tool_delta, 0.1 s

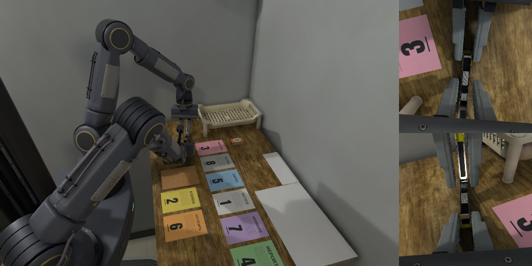R -82 636 837, 9 47 88, 99 0 -10, 16. L -77 597 882, -2 99 -12, -99 0 11, 19. Base. Camera 1572, -1 57 82, 100 3 0

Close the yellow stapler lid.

R500500500500500500495 L500500494500500500500 B500500500
